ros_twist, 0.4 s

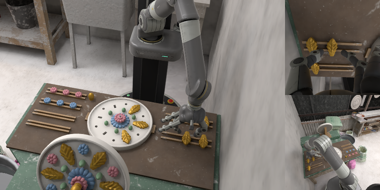R 569 253 849, 0 0 -100, -6 -100 0, 54, tips 0 -40 176, 30 125 157, 0 37 178, -30 122 159. Camera 1484 138 1959, -70 -8 -70, -16 99 4

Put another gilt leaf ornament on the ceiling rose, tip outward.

twist: {linear: {x: -0.001, y: 0.001, z: -0.009}, angular: {x: 0.00, y: 0.00, z: 0.00}}
gripper: {position: 0.054}
thumb: {thumb_x: 0.000, thumb_y: 0.000, thumb_z: 0.000}
index: {index_x: 0.000, index_y: 0.000, index_z: 0.000}
middle: {middle_x: 0.000, middle_y: 0.000, middle_z: 0.000}
ring: {ring_x: 0.000, ring_y: 0.000, ring_z: 0.000}
